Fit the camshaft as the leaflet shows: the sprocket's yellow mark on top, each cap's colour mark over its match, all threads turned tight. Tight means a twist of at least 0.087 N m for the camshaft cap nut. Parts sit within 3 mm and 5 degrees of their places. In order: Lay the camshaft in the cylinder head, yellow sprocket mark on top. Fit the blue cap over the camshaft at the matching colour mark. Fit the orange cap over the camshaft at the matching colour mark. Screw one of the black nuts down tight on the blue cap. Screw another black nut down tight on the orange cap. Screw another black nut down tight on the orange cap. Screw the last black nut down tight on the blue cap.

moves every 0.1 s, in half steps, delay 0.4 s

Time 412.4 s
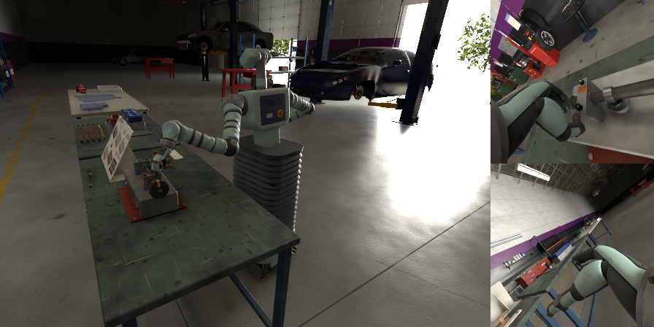C522 R518629782415505448448491585081t513490603i518589604m503590605e625596760 L412625520500600500536500593005t515473591i515448592m506463562e485609564

L542498480
L529500512t494497500
L496500533t493496499
L463500543t497498499
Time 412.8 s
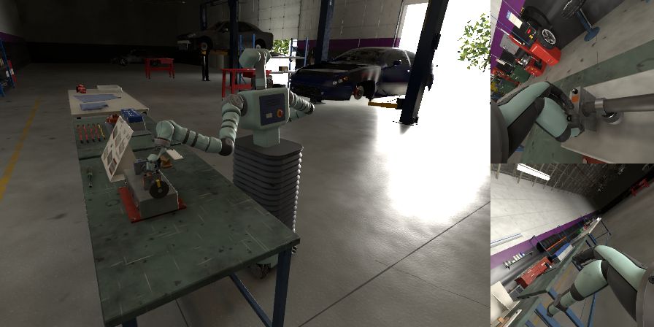C522 R518629782415505448448491585081t513490603i518589604m503590605e625596760 L408625518500600500533500594006t516474590i515448592m506463562e482608563

L462498519
L479498486
L514496460
L542496455t500501501
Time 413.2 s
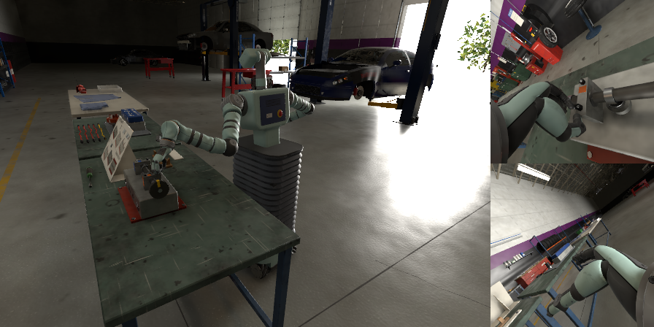C522 R518629782415505448448491585081t513490603i518589604m503590605e625596760 L412625520500600500532500595006t516474591i515448592m506463562e485609564

L543498482
L528500510t495496499
L490502535t496496498
L460500544t499498499
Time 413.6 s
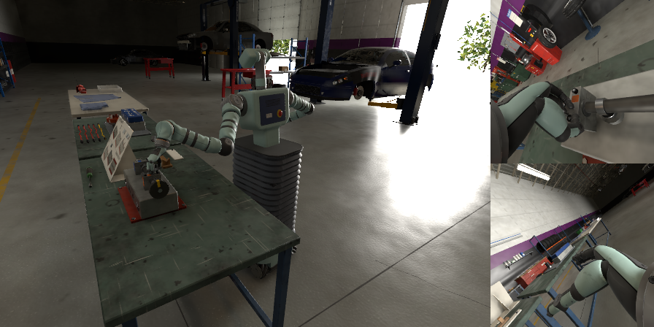C522 R517629782415506448447491585081t513490603i518589604m503590605e625596760 L408625518500600501532500595006t515474590i515448592m506463562e481608563

L459498517
L479498486
L517494461
L544496454
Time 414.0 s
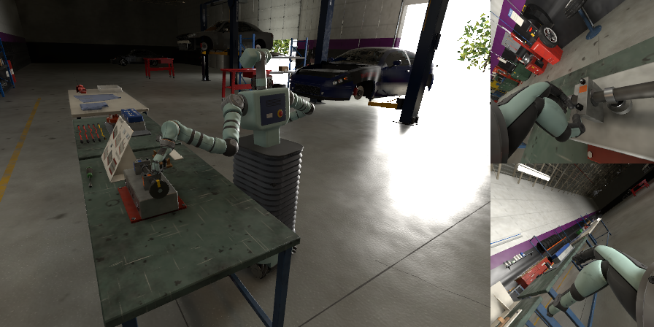C522 R518629782415505448448491585081t513490603i518589604m503590605e625596760 L412625520500600500532500595006t515474591i515448592m506463562e485609564

L542498480t499500500
L526500510t495495498
L486500536t498497498
L458498545t500499499
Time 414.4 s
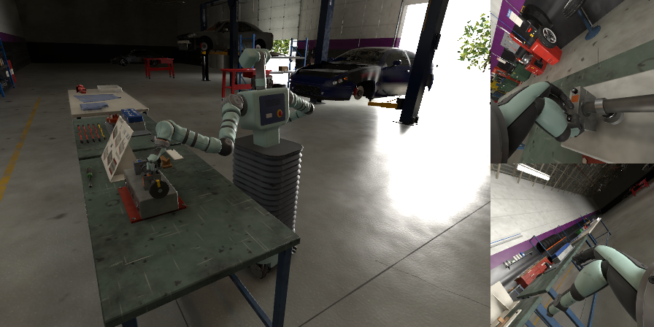C522 R517629782415506448448491585081t513490603i518589604m503590605e625596760 L408625518500600500532500595006t515474591i515448592m506463562e481608563

L462498519
L481498485
L516496459
L544496452
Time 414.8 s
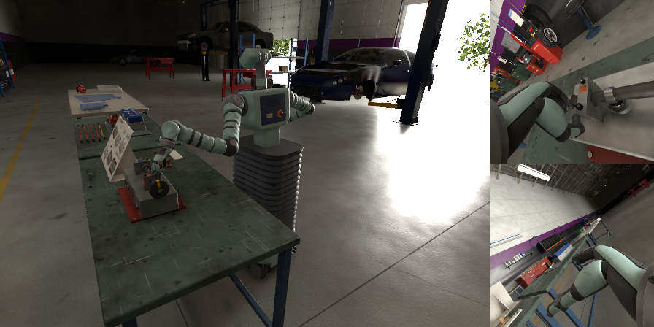C522 R518629782415505448448491585081t513490603i518589604m503590605e625596760 L412625520500600500532500595006t515474590i515448592m506463562e485609564

L541496483t499499500
L526500510
L488502535t496496499
L460500544t499499500
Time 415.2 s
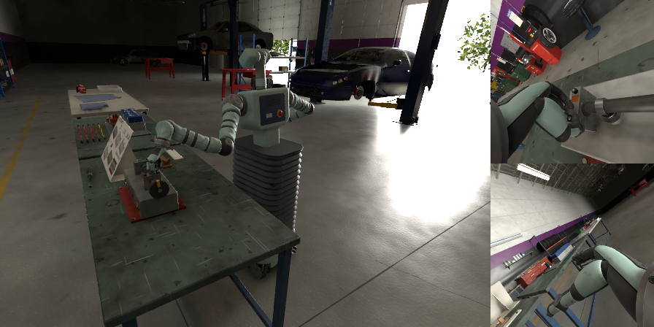C522 R518629782415505448448491585081t513490603i518589604m503590605e625596760 L408625518500600500532500595006t516474590i515448592m506463562e481608563

L461498517
L481498485
L515496462
L544496454
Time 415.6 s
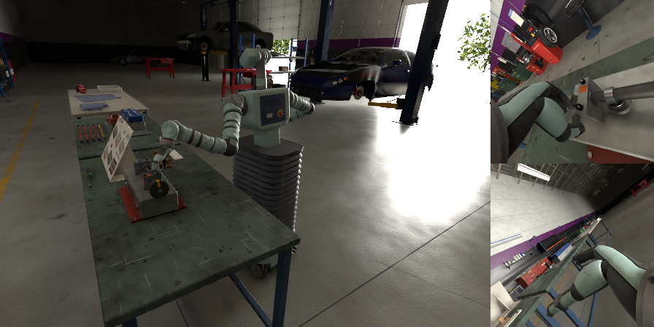C522 R518629782415505448448491585081t513490603i518589604m503590605e625596760 L412625520500600500532500595006t515474591i515448592m506463562e485609564

L542496480
L530500509
L505500523t494495498
L481498527t498498499
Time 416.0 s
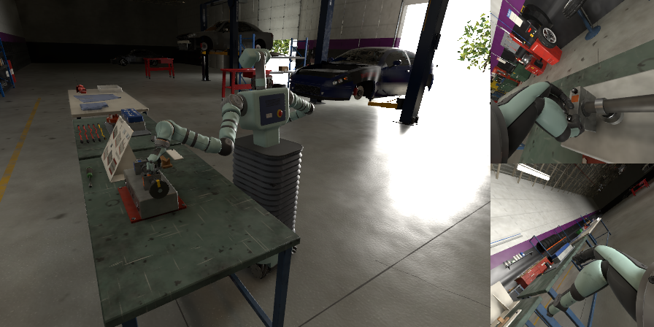C522 R518629782415505448448491585081t513490603i518589604m503590605e625596760 L408625518500600500532500595006t515474591i515448592m506463562e481608563

L471498528
L469498522t501500500
L474498504
L486496483
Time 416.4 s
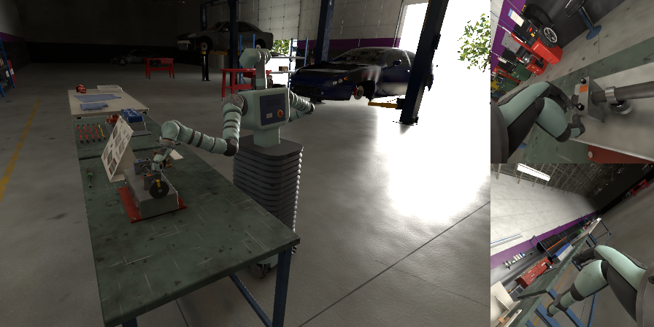C522 R518629782415505448448491585081t513490603i518589604m503590605e625596760 L413625519500600500532500595006t515474591i515448592m506463562e486609564

L506496473
L524498469
L531498471
L533498477t498499500
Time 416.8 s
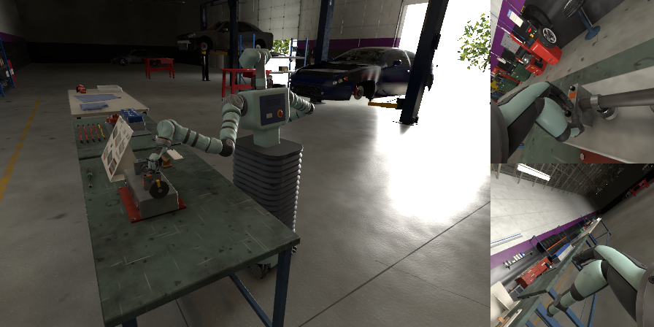C522 R518629782415505448448491585081t513490603i518589604m503590605e625596760 L407625522500600500532500595005t515473590i515447592m506463562e481609564

L530500495t495496499
L526500509t493494498
L513500508t495496498
Lt498499499
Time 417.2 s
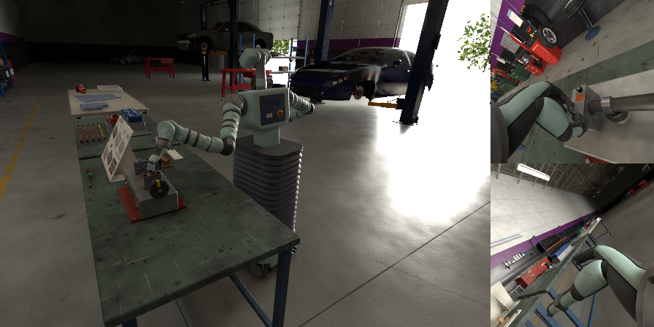C522 R518629782415505448448491585081t513490603i518589604m503590605e625596760 L409625517500600501532500595009t520477592i515448592m506463562e482607563

L499498504
Lt501501500
hold
hold
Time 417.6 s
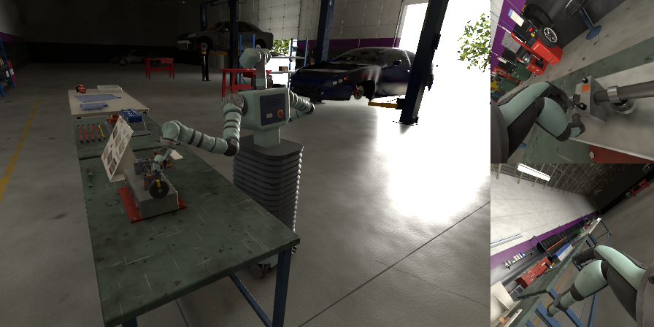C522 R518629782415505448447491585081t513490603i518589604m503590605e625596760 L414625517500600500532500595005t515473591i515448592m506463562e487608563

hold
hold
hold
L492498502500498500500
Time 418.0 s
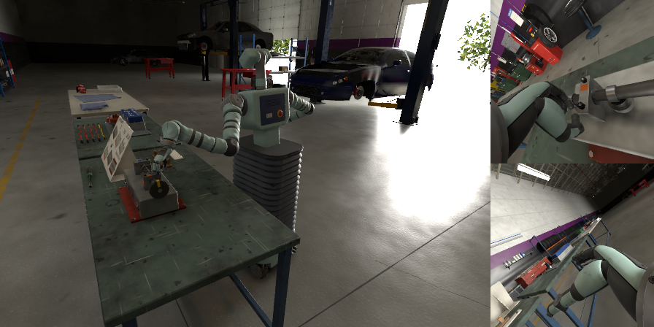C522 R518629782415505448448491585081t513490603i518589604m503590605e625596760 L414625518500600500532500595005t514473590i515448592m506463562e487609564

L487498504500496500500
L483496505500494500500
L485496505498494501500
L490498503
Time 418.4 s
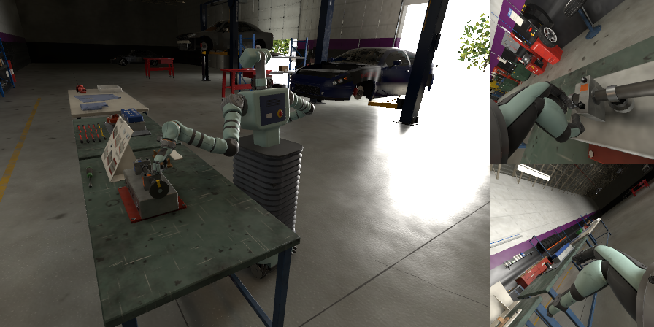C522 R518629782415505448448491585081t513490603i518589604m503590605e625596760 L414625518500600500532500595005t515473590i515448592m506463562e487609564

L498498501500498500500
hold
hold
L500498500500498500500t500498500i500503500
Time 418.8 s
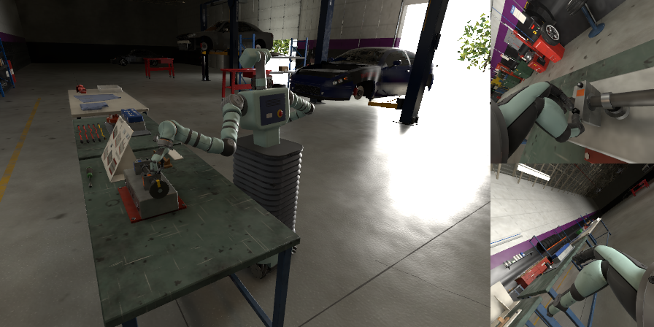C522 R518629782415505448448491585081t513490603i518589604m503590605e625596760 L410625519500600500528500596005t515474590i515448592m506463562e483608564

Lt500495500i501505500
hold
Lt500501500i501505500
L502498499500502500500t501497498i501504498
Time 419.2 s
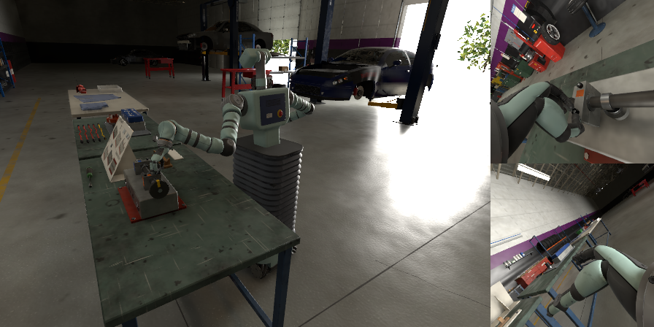C522 R518629782415505448448491585081t513490603i518589604m503590605e625596760 L410625519500600500527500596005t515473590i515448592m506463562e483609564

L502498499500506500500t502488493i502512492m500500498
L500498500500524500500t503480488i504518486m500500497
L500496500500544500500t503479486i504519484
L499496498500552500500t503478486i504520484m500500497
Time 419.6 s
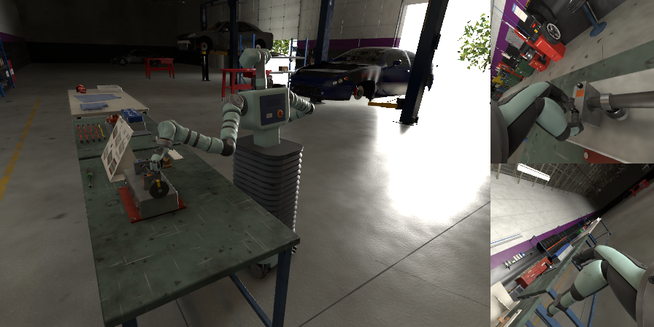C522 R518629782415505448448491585081t513490603i518589604m503590605e625596760 L410625519500600500527500596002t514472591i516452592m506463562e482609564

L499496498500554500500i505521484
L499496498501554502500m500500497
L497498499500554500500i505521483
L497498499500554500500
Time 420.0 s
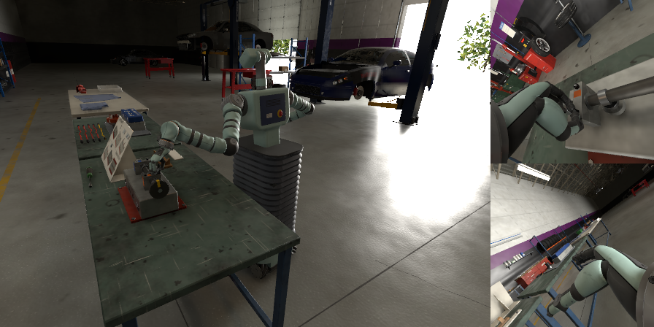C522 R518629782415505448448491585081t513490603i518589604m503590605e625596760 L410625519500600500548500588000t516470590i515452592m506463559e486608563

L498498501500552500500m500500498e499498498
L498498501500552500500
L498498501500550500500
L498498501498532501500i505521482m500500498
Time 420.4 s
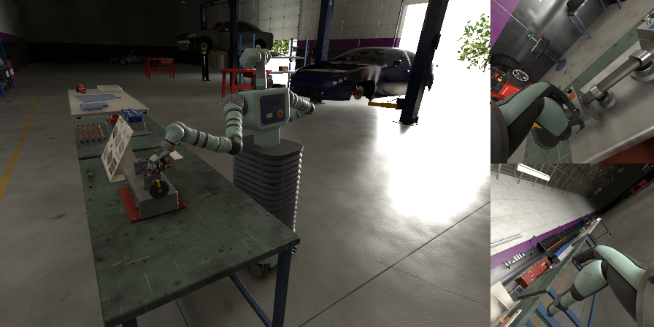C522 R518629782415505448448491585081t513490603i518589604m503590605e625596760 L410625518500600500579500561000t517470591i515452592m506463556e491606562

hold
L498498501500502500500
hold
hold
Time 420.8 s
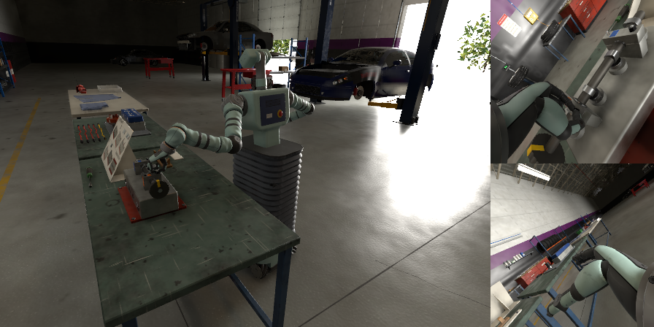C522 R518629782415505448448491585081t513490603i518589604m503590605e625596760 L410625518500600500596500528000t518470591i515452593m506463555e490604561

Lt499483489i504517487m500499500
Lt499494497i501507496m500499500
Lt500501500i500499500m500501500
Lt500502500m500501500
L501498502t500502500i500497500
Lt500503500i500497500
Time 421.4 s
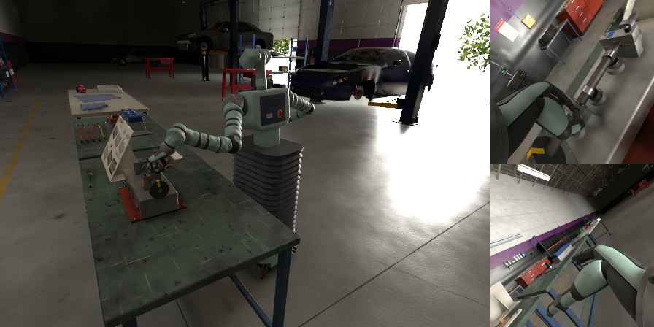C522 R518629782415505448448491585081t513490603i518589604m503590605e625596760 L410625518500600500596500526000t518470591i515452593m506462553e490604561

Lt499505500i499493500m500500502
Lt498505500i499494499m500500505
Lt497503500m500500505
Lm500500505
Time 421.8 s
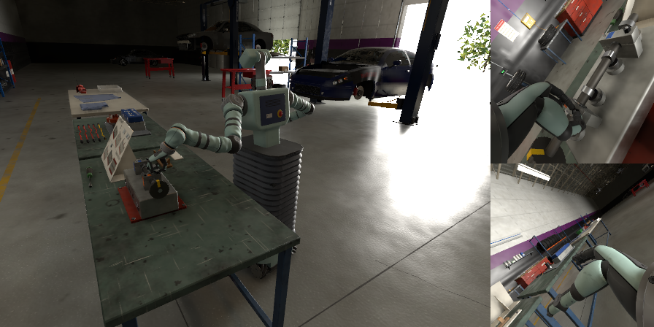C522 R518629782415505448448491585081t513490603i518589604m503590605e625596760 L410625518500600500597500526003t518472591i515450593m506463553e490604561

Lt498500500m500500505
L500496500
L500494500
L500490500
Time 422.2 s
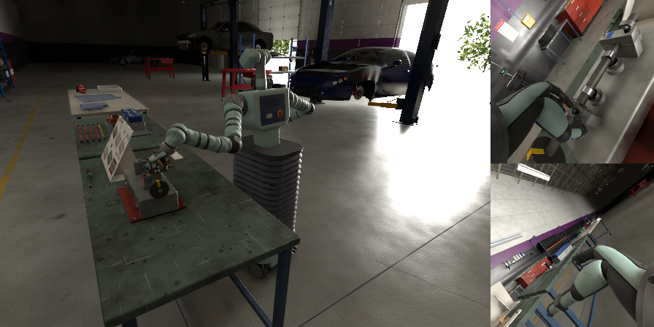C522 R518629782415505448448491585081t513490603i518589604m503590605e625596760 L410625518500600500597500526011t516477591i514444592m506463558e490604561

L500484500
L500478500
L500476500
L500480500
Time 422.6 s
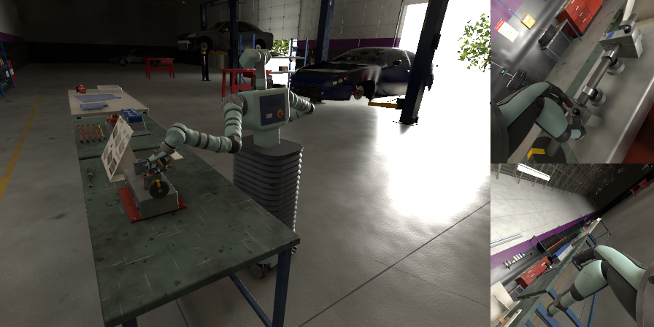C522 R518629782415505448448491585081t513490603i518589604m503590605e625596760 L410625518500600500596500526011t515477591i514444592m506463562e490604561

L501486502
L501492502
hold
hold
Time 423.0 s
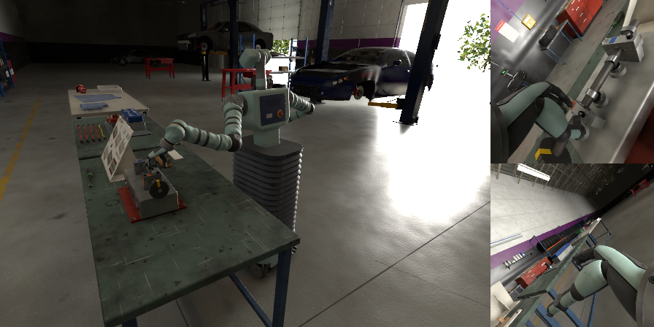C522 R518629782415505448448491585081t513490603i518589604m503590605e625596760 L410621518500600500597500526011t515477591i514444592m506463562e490601560

L492486513499506503500t500501500
L481472531498514507500
L470462556495528512500e492506502
L462458579494542514500e489512506
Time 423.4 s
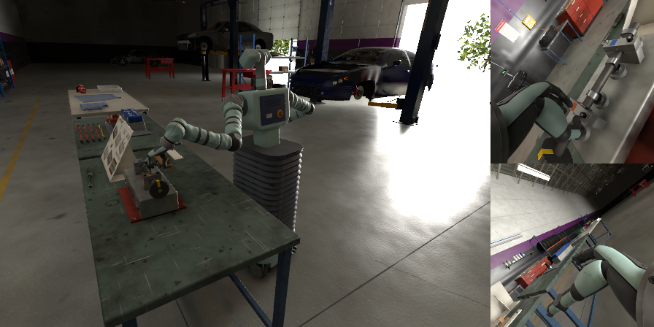C522 R518629782415505448448491585081t513490603i518589604m503590605e625596760 L410619519500600500597500526011t515477591i514444592m506463562e490600559

L460462593492548515500e483516507
L461468601492550515500
L463474606492550513500
L465478608491548511500
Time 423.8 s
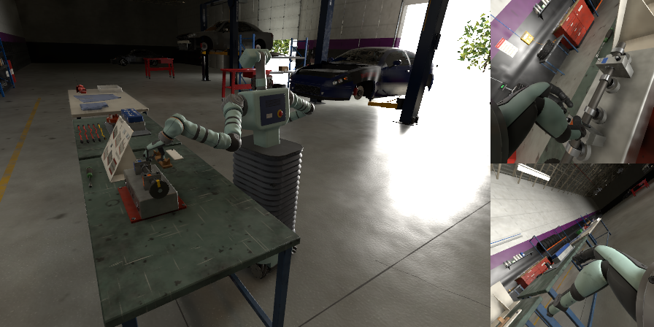C522 R518629782415505448448491585081t513490603i518589604m503590605e625596760 L404614528493600498599507510012t515478591i514444592m506463562e489601559

L468486609490544509500e469512508
L470490608490542507500e462518512
L470494610489542506500
L471500612489540506500
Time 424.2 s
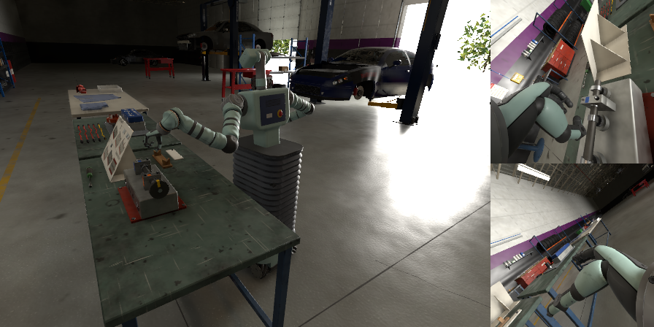C522 R518629782415505448448491585081t513490603i518589604m503590605e625596760 L395607550482598495595516473012t515478591i514444592m506463562e486603561

L475504613490538503500
L477506612492538501500
L479510612492536501500e446504515
L481514611491534499500e443508520
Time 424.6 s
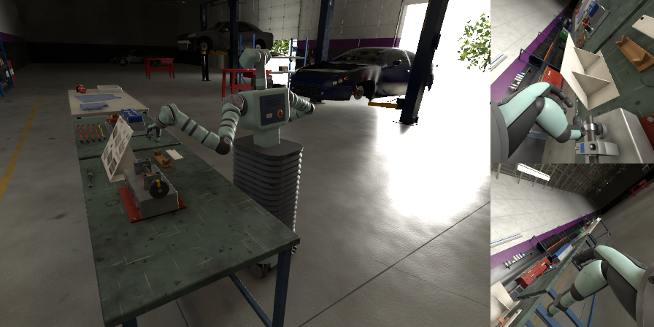C522 R518629782415505448448491585081t513490603i518589604m503590605e625596760 L388606574475596493581517443012t515478591i514444592m506463562e478606563

L484518612491532499500
L483520610492530496500
L485524610494530496500
L487526609494528496500
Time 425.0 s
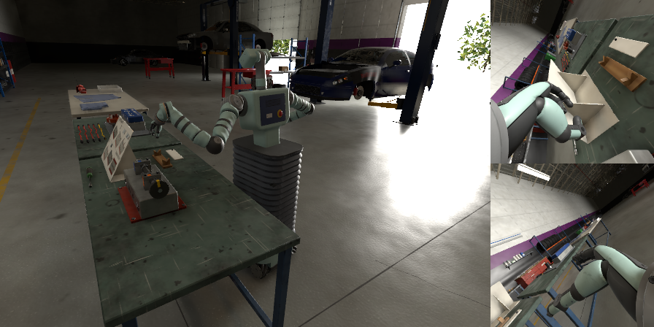C522 R518629782415505448448491585081t513490603i518589604m503590605e625596760 L383608599472596493562512422012t515478591i514444592m506463562e468606565

L489528609496526493500e434500538
L491532608497526490500e433502547
L492534606498524492500e438502549
L494536605499520492500e442506554
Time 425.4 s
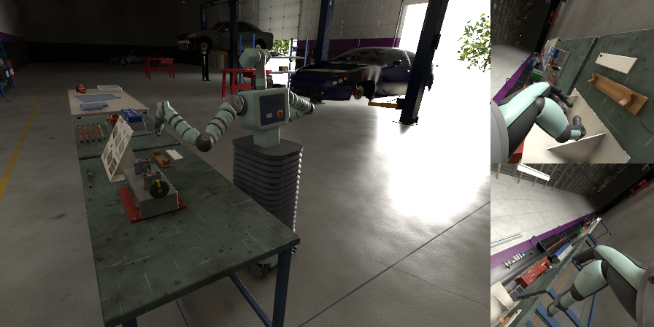C522 R518629782415505448448491585081t513490603i518589604m503590605e625596760 L379614623473596493543505410012t515478591i514444592m506463562e455605569

L496540604501514489500e447514563
L495544602501510489500
L497546602503506491500
L499550601505502490500
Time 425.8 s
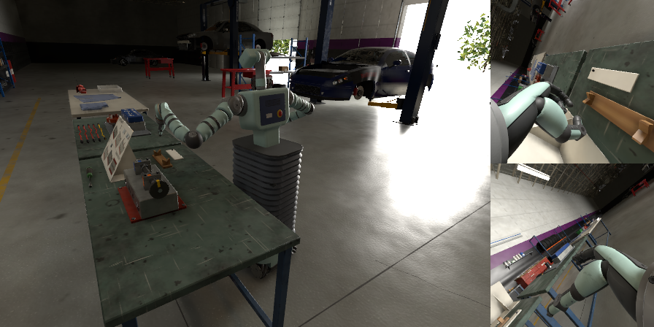C522 R518629782415506448448491585081t513490603i518589604m503590605e625596760 L377622647478597494526500403012t515478591i514444592m506463562e440605579

L503554600505500488500e478538583
L504556597505500488500e484540587
L505560593505500488500e492538587
L507562588505498488500e497534583
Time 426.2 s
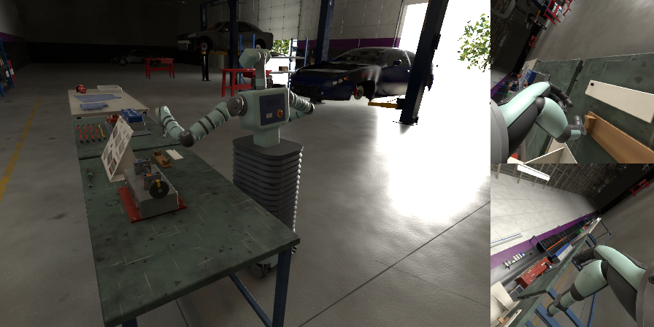C522 R518629782415505448448491585081t513490603i518589604m503590605e625596760 L376632670486599496519499402012t515478591i514444592m506463562e429608593

L508556571503498491500e503528568
L508546550502500493500
L505526528
L502510508
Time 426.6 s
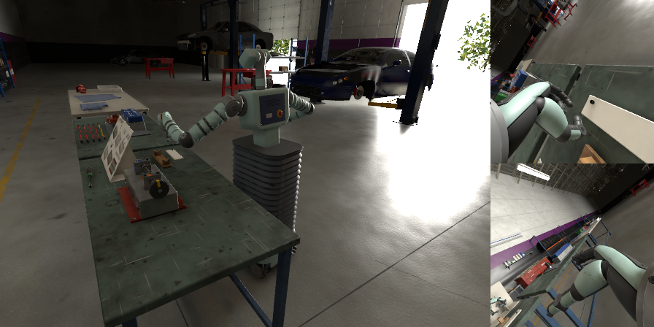C522 R518629782415505448448491585081t513490603i518589604m503590605e625596760 L377645691496600498519499402012t515478591i514444592m506463562e425616611

hold
L501500497
hold
hold
